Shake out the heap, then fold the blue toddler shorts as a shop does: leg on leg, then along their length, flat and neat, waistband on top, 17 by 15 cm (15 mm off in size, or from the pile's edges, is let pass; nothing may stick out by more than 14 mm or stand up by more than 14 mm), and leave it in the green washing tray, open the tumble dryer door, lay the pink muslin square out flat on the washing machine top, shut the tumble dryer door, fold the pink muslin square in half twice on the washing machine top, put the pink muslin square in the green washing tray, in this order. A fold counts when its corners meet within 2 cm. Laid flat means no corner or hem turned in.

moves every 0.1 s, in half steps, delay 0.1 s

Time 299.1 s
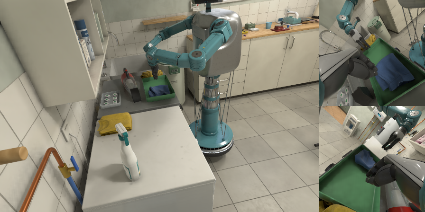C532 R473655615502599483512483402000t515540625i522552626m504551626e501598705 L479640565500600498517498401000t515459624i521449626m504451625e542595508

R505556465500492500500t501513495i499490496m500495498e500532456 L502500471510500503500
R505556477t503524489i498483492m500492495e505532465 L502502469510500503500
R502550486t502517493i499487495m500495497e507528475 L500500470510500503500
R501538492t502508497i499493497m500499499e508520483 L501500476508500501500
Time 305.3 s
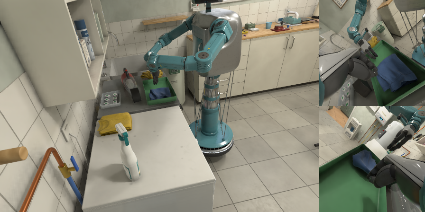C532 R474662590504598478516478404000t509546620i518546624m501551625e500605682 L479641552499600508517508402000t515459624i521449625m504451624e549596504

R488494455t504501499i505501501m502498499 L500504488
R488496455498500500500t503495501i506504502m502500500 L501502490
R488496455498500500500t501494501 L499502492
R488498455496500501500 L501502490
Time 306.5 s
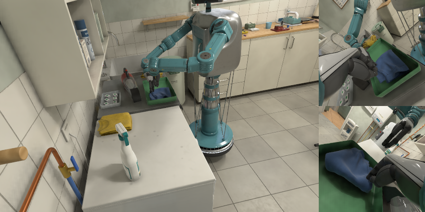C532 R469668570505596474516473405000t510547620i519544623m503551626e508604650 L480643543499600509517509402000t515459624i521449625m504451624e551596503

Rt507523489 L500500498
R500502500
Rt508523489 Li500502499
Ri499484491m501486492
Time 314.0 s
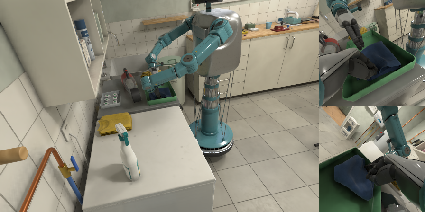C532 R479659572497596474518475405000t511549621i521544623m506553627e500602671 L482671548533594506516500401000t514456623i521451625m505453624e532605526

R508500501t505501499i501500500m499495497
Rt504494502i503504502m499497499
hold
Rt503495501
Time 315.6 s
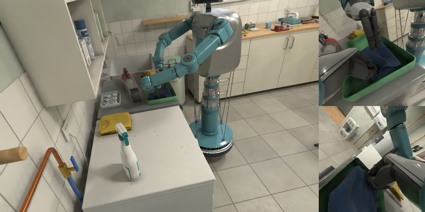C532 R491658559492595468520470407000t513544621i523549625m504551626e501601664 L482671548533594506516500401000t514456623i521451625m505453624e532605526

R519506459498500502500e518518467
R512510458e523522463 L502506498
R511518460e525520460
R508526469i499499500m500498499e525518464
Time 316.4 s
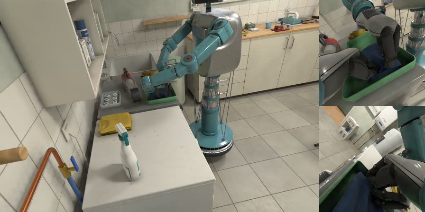C532 R495668547492594468521470407000t513544622i523549625m504551626e510609651 L482672548533594506516500401000t514456623i521451625m505454624e532605526

R498522500t504516494i498488495m501490496e513514492
R500516500t505526487i497481490m501487493e507508495
Rt505526487
hold
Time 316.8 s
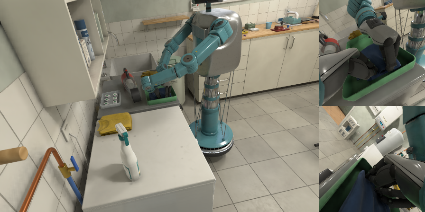C532 R495671547492594468521470407000t511547621i521544623m502549626e512611650 L482672548533594506516500401000t514456623i521451625m505454624e532605526

Rt507524488i498485492
hold
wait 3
R500502498t507523488
hold
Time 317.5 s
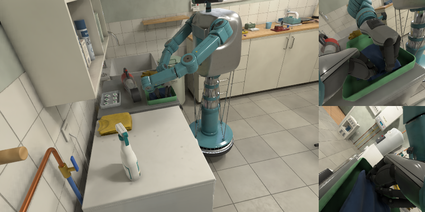C532 R495671547491594468521470407000t512549621i521544623m502550626e512611650 L482672548533594506516500401000t514456623i521451625m505454624e532605526

Ri498485491
R498502500
hold
Ri498485492m504488493
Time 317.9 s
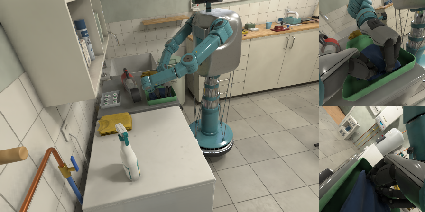C532 R495671547491594468521470407000t512549621i521544623m502550626e512611649 L482672548533594506516500401000t514456623i521451625m505454624e532605526

hold
R500502500
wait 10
R502502500
R506502501
R508502501
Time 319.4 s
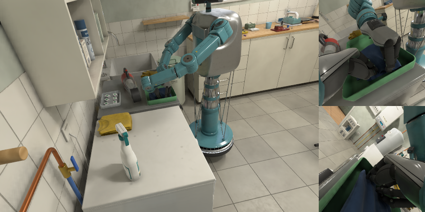C532 R496672548491594468521470407000t512549621i521544623m502550626e512612650 L482672548533594506516500401000t514456623i521451625m505454624e532605526

R506500501
R506500499
R506502499
R508502501
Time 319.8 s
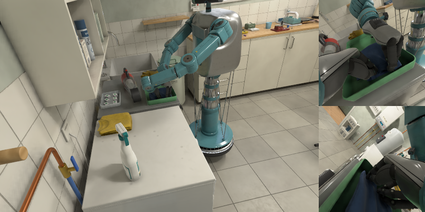C532 R497672548491594468521470407000t512549621i521544623m502550626e512611650 L482672548533594506516500401000t514456623i521451625m505454624e532605526

R508502501
R506502501
R506502501
R506500501
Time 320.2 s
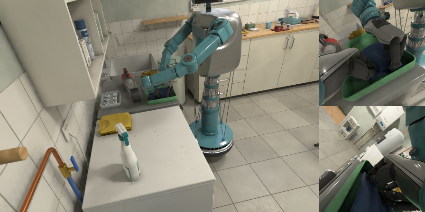C532 R499672548491594468521470407000t512549621i521544623m502550626e511612651 L482672548533594506516500401000t514456623i521451625m505454624e532605526

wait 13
L502508500
hold
L502506500
hold
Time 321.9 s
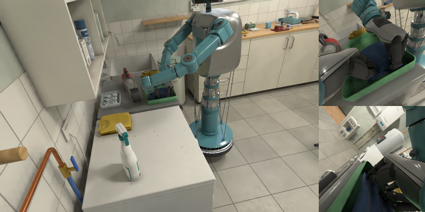C532 R499672548491594468521470407000t512549621i521544623m502550626e511611652 L482672548533594506516500401000t514456623i521451625m505454624e532605526

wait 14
R502502500
hold
R504502501
R506502501
R506502501
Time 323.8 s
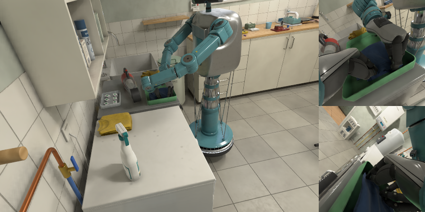C532 R500672548491594468521470407000t512549621i521544623m502550626e511611652 L482672548533594506516500401000t514456623i521451625m505454624e532605526

R502502500
R500502500
hold
hold
R500496500
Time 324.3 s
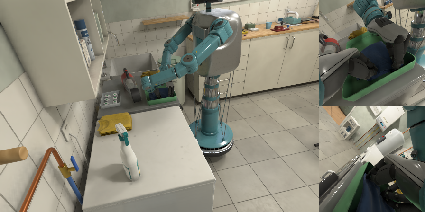C532 R501673548491594468521470407000t512549621i521544623m502550626e511612652 L482672548533594506516500401000t514456623i521451625m505454624e532605526

R500490500e499502504
R500482500500500498500e497502508
R498476500e493498509
R494468503e487490512
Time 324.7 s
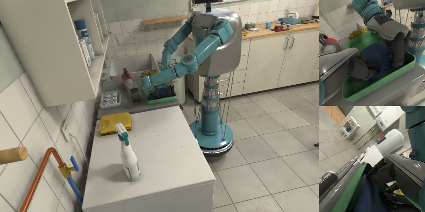C532 R501670549492594468521470407000t512549621i521544623m502550626e510612654 L482672548533594506516500401000t514456623i521451625m505454624e532605525

R493466505500502498500e485484512
R489468512502502498500
R488474518503500495500
R485478526505500495500t505511496i499494497m503495496
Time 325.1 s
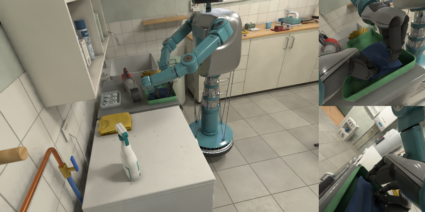C532 R499663550493595468519470407000t512549621i521544623m502550626e507608657 L482672548533594506516500401000t514456623i521451625m505454624e532605526

R486482528t504506497i500497498m503496497 L502508500
R482484531504500497500t503503499i501499500m502497498
R484486530504500497500t502500499i501499500m501497498
R485488526504500497500t501496501i501502501m500498499 L502506498
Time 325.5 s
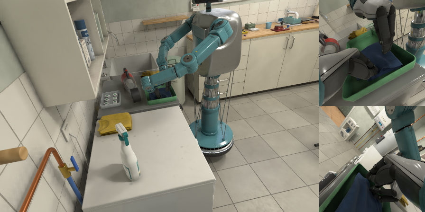C532 R496659557495596471519472406000t512548621i522547625m503552626e504606662 L482672548533594506516500401000t514456623i521451625m505454623e532605526

R487490524t501495501i501503501m500499499
R490492517502500498500i501502501
R492496513t500497500
hold
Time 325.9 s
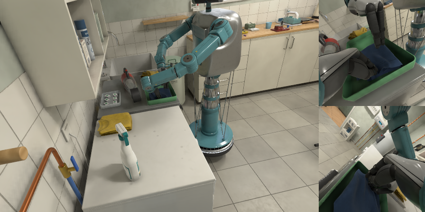C532 R494657561496596473518474405000t512547621i523548625m503552626e502605666 L482672548533594506516500401000t514456623i521451625m505454624e532605526

Rt500497501i501502501
Rt500497501
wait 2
R497498508 Lt504476488i497518491m500505497
R494496517 Lt502491495i499504497m500496499
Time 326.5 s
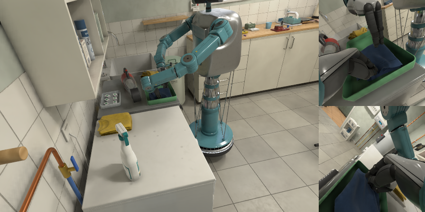C532 R494657562496596473518474405000t512546621i524548625m503552626e502605667 L482672548533594506516500401000t514456623i521451625m505454624e532605526

R490492528502502498500 L502504500t501508500i500491500m500489501
R489490536501504496500 L502502500498498500500t500515501i500486501m500485502
R484486545501504496500m500499500e488488544 L502498500t500514502i501485501m499486502
R483484551501504496500e488486548 L502494502i499491501m498484503
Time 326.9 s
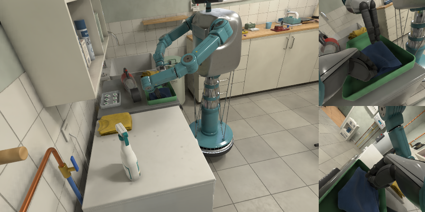C532 R492655568497596473516474405000t512546621i524548625m503552626e500603674 L482672547533594505517499401006t515464623i522442625m505445623e533605524

R481484553501504494500e491488550 L500490502500500502500i499496500m498487503
R481484551501504494500 L498486500m499490502
R481484551501504494500 L498482500m499494501
R478482549501506496500 L498480502500500502500
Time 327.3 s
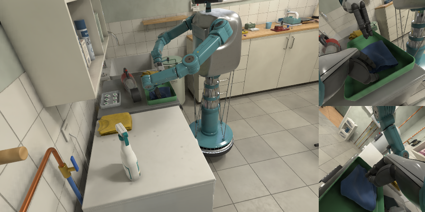C532 R488652579500597474512474404000t512546621i524548625m503551626e499601684 L482669547532595505517499401023t515470624i521435626m503430626e534605522

R476482550501506496500 L498478500498500502500m501504500
R476480550501504496500 L498476500499500504500m501506499
R476480548504504497500 L496470503495500509500m501506499
R474480548506506499500 L493466505494500513500
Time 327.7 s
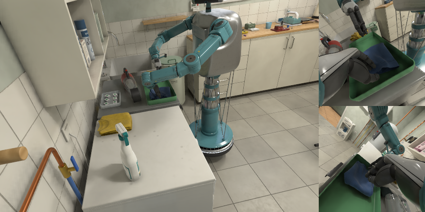C532 R483648590502597475508475404000t512546621i524548625m503551626e499599693 L481664548529596504517499401022t515471624i521435626m504433626e537603518

R474480546506506499500 L489458506492502513500m500502500
R474480544506506499500e498474531 L483452506492502513500
R471480540506506499500 L479448509494502513500
R473482536506506499500 L479450507494500513500
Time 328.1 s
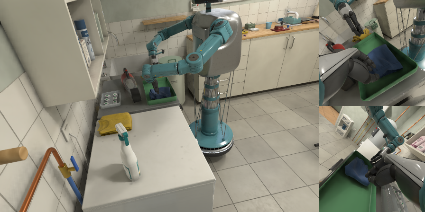C532 R477643599501598479503479402000t512546621i524548625m503551626e498594700 L478655549520598498516494401020t515471624i521435626m504436625e538599514

R478484529504504501500 L481454507493500511500
R481486523504504501500 L483460506495500509500
R486490516 L487468506497500506500
R489494512502502500500 L491478505497500505500
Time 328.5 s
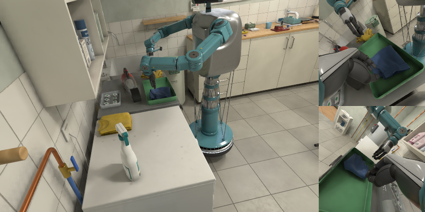C532 R473640605500598482500482402000t512546621i524548625m503551626e498592703 L474646550512599494517492402020t515471624i521435626m504436625e537596513

R495496507
hold
hold
Ri500501500
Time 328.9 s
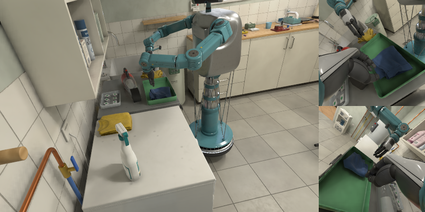C532 R472639606500598482500482402000t512546621i524548625m503551626e499591703 L473644550511599492517491402020t515471624i521435626m504436625e537595513

L500500500
L498498502
L497494508500502502500
Ri501503501 L498488514499502504500
L497482523497500505500e496488499
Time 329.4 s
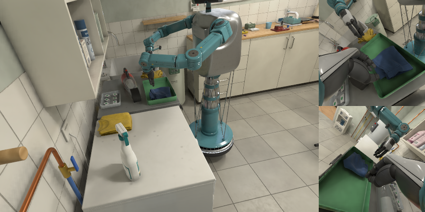C532 R472640606500598483500483402000t512545621i523547624m503551626e498591703 L472643552510599492516491402020t515471624i521435626m504436625e536595514

Rt500498500 L496478529497500505500e494486501
Ri501503501 L495474535495500507500
L495474535495502507500
L494476533497502506500
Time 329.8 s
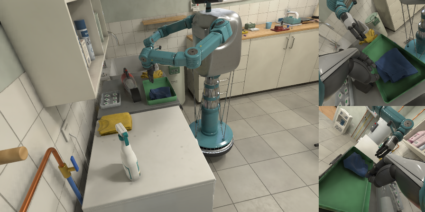C532 R472639606500598483500483402000t512545621i523548625m503551626e499591703 L471638558506599489517488402020t515471624i521435626m504436625e535592514

L496480527497500505500
L496486519
L497492510498500502500
hold
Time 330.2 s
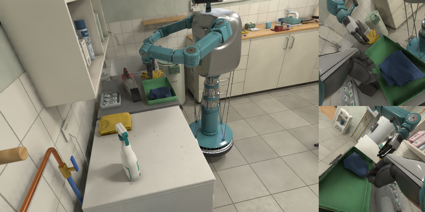C532 R472640606500598483500483402000t512545620i524548625m503551626e499591703 L470635562503599487517486402020t515471624i521435626m504436625e533591515

hold
hold
B498499501
B492495503
R500500500i500501500 B482489505
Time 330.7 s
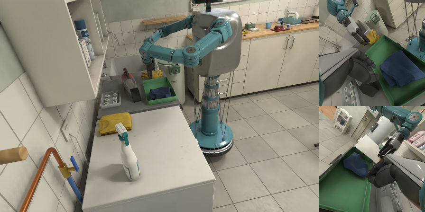C532 R472640606500598483500483402000t512545620i524548625m503551626e499591704 L470635563502599486517486402020t515471624i521435626m504436625e535591516

B473484508
Rm500499499 B464479511
Rt500499501 B457474514
Rt500499501i501503501 B452471515
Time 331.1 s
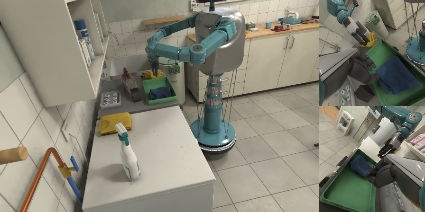C532 R484640613501598483503483402000t512544621i523546624m503551626e510591712 L484635569503599487519486403020t515471624i521435626m504436625e551591526

L503498504 B448468516
B445466518
B443465519
B444466518
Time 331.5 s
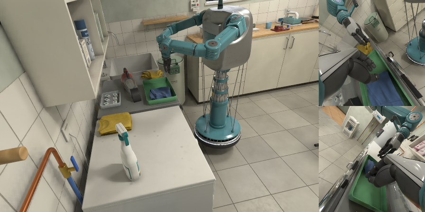C532 R505640626501598483508483402000t512544621i523547625m503551626e526591726 L507635582503599487524486404020t515471624i521435626m504436625e577591542

B446467517
B449469516
B453472515
B459476513
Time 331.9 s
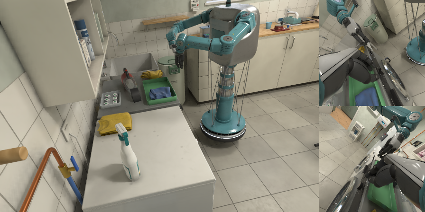C532 R526640640502598483513482402000t512544621i523547625m503551626e541591741 L530634596504599487529486405020t515471624i521435626m504436625e601591559

B467480510
B476485508
B484490505
hold
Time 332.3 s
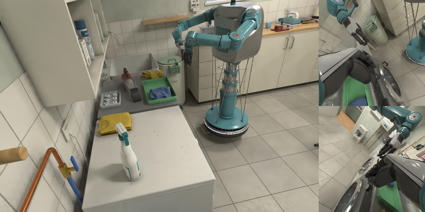C532 R537639648503598483516482403000t512544621i523548625m503551626e548591748 L543634605504599487532486406020t515471624i521435626m504436625e613591569

hold
hold
hold
hold
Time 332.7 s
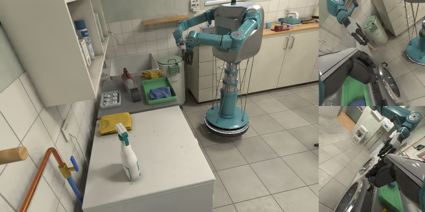C532 R537640648503598483516483403000t512545621i523548625m503551626e548592748 L543635605504599487532486406020t515471624i521435626m504436625e613591569

Rm501499499
R500504500 L500504498
R500512500e502522500 L500512498e498518502
R500518500e502538500 L500520500e498532502
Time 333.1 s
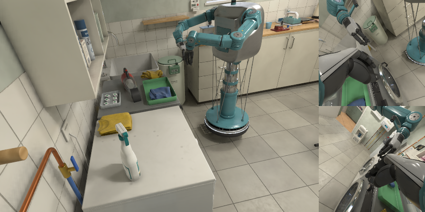C532 R537640648503598483516483403000t512544621i523548625m503551626e548593748 L543635605504599487532486406020t515471624i521435626m504436625e613592569

R500526500e500546500 L500526502e496540501
R498532498i500501500e498548500 L498530500e496544499
R500540500e496556501 L500538500e496552499
R500544500e496560501 L500546500e495556497
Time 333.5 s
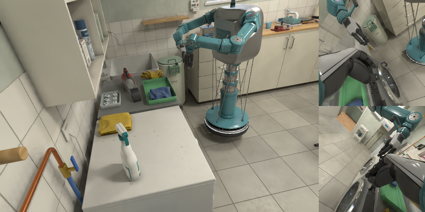C532 R537646648503598483516483403000t512544621i523547625m504551626e548604748 L543641605504599487532486406020t515471624i521435626m504436625e612602569

R498552500e498564500 L500552500e495558497
R500554500e498564500 L500554500e495558497
R500552500m500499500e496560501 L500552498e495556497
R500546500t499499500i501503501e494554501 L500546500500500498500e495552495
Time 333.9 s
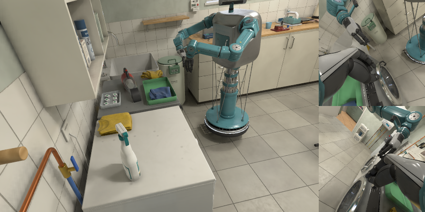C532 R537657648503598483516482403000t512544621i523546624m504551626e548617749 L543652605504599487532486406020t515471624i521435626m504436625e612614568

R500542500500500498500e492552501 L500542500e495550495
R500542500e492552501 L498540500e495550493
R500544500e492554501 L500544500e497552492
R500544500e492554499 L500546498e497554492
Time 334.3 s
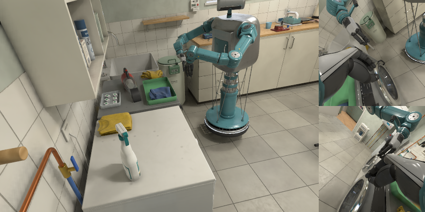C532 R537666648504598483515482403000t512544621i523547625m503551626e546628749 L543661605505599487532486406020t515471624i521435626m504436625e611625567

R500542500e492552499 L500544500e495552493
R500544500e492552499 L500544500e495552493
R500542500e490552499 L500542500e495550493
R500544500e490552499 L500544500e495552493
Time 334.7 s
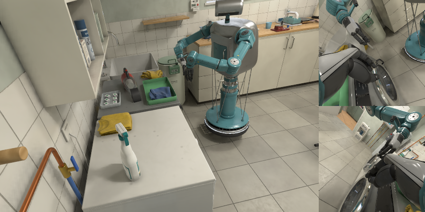C532 R537676648504598483516482403000t512544621i523547625m503551626e544639749 L543671605505599487532486406020t515471624i521435626m504436625e610636565

R500544500e490552499 L498542500e495552493
R500542500e490552499 L500542500e495550493
R500540500e490550499 L500542500e495550491
R498544500i500502500e490552499 L500544500e495550491
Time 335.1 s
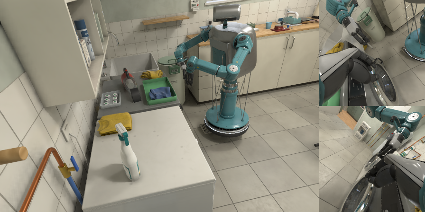C532 R537685648504598483515482403000t512544621i523547625m503551626e542650750 L543680605505599487532486406020t515471624i521435626m504436625e609647563

R500544500e490552499 L500544500e495552491
R500542500e490552499 L500542500e493550491
R500542500e490552499 L500544500e493552493
R500544500e490552497 L500542500e493550493
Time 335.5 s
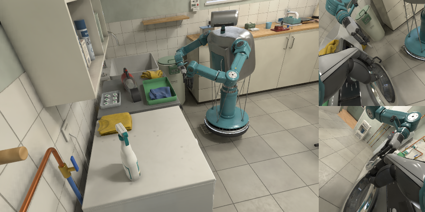C532 R537694648504598483515482403000t511544621i523547624m503551626e540661750 L543689605505599487532486406020t515471624i521435626m504436625e608657561

R500542500e488550498 L500540500e493548491
R500542500e488552498 L500542500e493550491
R500544500e488554498 L500546500e493552491
R500544500e488554498 L500546500e493552491
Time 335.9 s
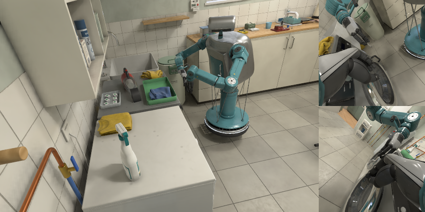C532 R537703648504598483516482403000t511544621i523547624m503551626e538672750 L543698605505599487532486406020t515471624i521435626m504436625e606668559

R500544500e490554497 L500544500502500500500e493552491
R500544500e490554497 L500542500e493552491
R500544500e490554497 L500544500e493552491
R500544500e490554497 L500544500e493550491
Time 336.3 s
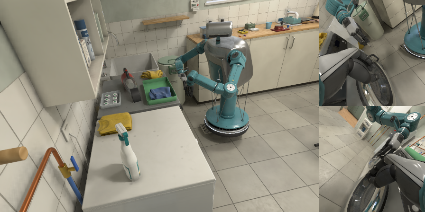C532 R537712648504598483515482403000t511544621i523547624m503551626e536683750 L543707605505599488532487406020t515471624i521435626m504436625e605679557

R500542500t499499500e490552497 L500542500e493548491
R502540500e490552497 L500540500e493548491
R500538500e488552498 L500538500e491548491
R500540500e488554498 L500540500e491550491
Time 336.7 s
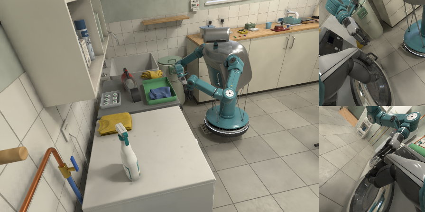C532 R537721648504598483515482403000t511544621i523546624m503551626e533695749 L543716605505599488532487406020t515471624i521435626m504436625e603689556

R500538500e487552496 L500538500e491548491
R500532500e487550496 L502532500e491546491
R500524500e487542496 L502524500498500500500e491538491
R500518500500500502500e491530495 L500516500e493526495
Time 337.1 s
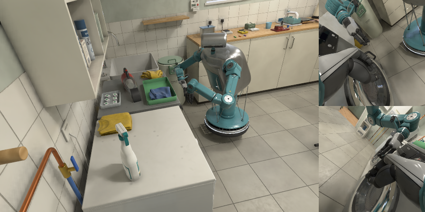C532 R537728648504598483515482403000t511543621i523546624m503551626e531705749 L543723605505599487532486406020t515471624i521435626m504436625e601699554

Re497518496 L500510500500500502500e498514498
R502502500
L500502500500500500500
hold
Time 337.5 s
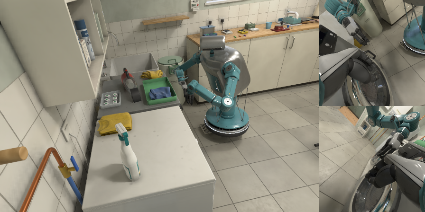C532 R537729648503598483516482403000t511543621i523546624m503551626e530707748 L543724605504599487532486406020t515471624i521435626m504436625e601700553

hold
hold
hold
Re511516494
Re526538486
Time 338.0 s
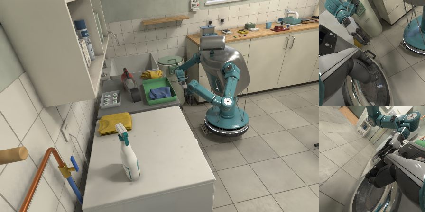C532 R537729648503598483516482403000t511543621i523546624m503551626e531708748 L543724605504599487532486406020t515471624i521435626m504436625e601700553

Re537552477
Re541554472
Re544552468
R501502506t500498501i501505502m500500499e539542479 L503500504500500502500t500505500i500496500m500495500
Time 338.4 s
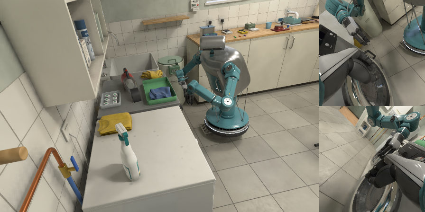C532 R537729648503598482516482403000t511543621i523546624m503551626e539719742 L543724605504599487532486406020t515471624i521435626m504436625e601700553

R500506518500502500500t499489502i501513503m499510501e529524506 L508502511499500504500t500510500i500490500m500489500
R501510536498506500500t499478502i502521503m499517500 L515504518497498508500t500515500i500485500m500485500
R501512554498510500500t500476501i501524501m500519500 L520506530498498514500t500514500i500486500m500486500
R505518570496512501500t502483501i500518500m501513499 L523510539496496519500
